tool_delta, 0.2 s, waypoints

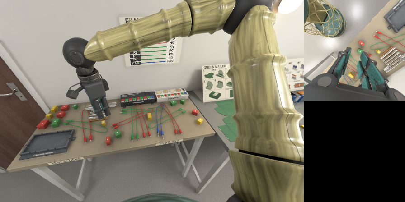R -210 330 356, 0 100 0, -62 0 79, 29. Base. Head -17 38. Camera 610, 0 61 79, 100 0 0

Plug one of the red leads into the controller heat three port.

R471495521501499536500 B500500500
